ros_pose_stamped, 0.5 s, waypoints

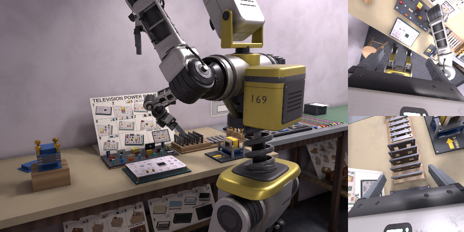R 536 -229 104, -21 -64 -74, -95 31 1, 110. L 441 10 492, 0 0 -100, 0 -100 0, 110. Base. Camera -434 782 489, 68 -70 -22, -72 -70 -2
right_pose: {position: {x: 0.5358, y: -0.2290, z: 0.1036}, orientation: {x: 0.548, y: -0.755, z: 0.208, w: 0.293}}
right_gripper: {position: 0.1100}
left_pose: {position: {x: 0.4409, y: 0.0104, z: 0.4919}, orientation: {x: -1.000, y: 0.000, z: 0.000, w: 0.000}}
left_gripper: {position: 0.1100}
base: {forward: 0.0000, left: 0.0000, turn_left: 0.000}

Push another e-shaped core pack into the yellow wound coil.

right_pose: {position: {x: 0.5368, y: -0.2312, z: 0.0696}, orientation: {x: 0.546, y: -0.757, z: 0.212, w: 0.289}}
left_pose: {position: {x: 0.4408, y: 0.0102, z: 0.4919}, orientation: {x: -1.000, y: 0.000, z: 0.000, w: 0.000}}
base: {forward: -0.0001, left: 0.0000, turn_left: 0.000}
